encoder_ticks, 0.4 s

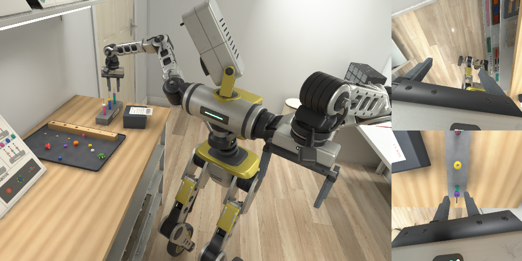R joints 56 135 -93 72 -57 73 68, -31 -712 128, 0 0 -100, 68 -73 0, 34. L joints -15 133 35 86 132 -104 21, 384 348 374, 0 0 -100, 0 -100 0, 110. Torso joints 348. Base. Camera 859 404 742, -72 -46 -52, -58 81 10
2681,3587,986,2866,1398,2875,2820,34,1879,3562,2445,3031,3546,870,2284,110,348,0,0,2048

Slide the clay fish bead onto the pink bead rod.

2605,3640,1093,2948,1420,2914,2884,34,1879,3563,2445,3030,3547,869,2284,110,348,0,0,2048
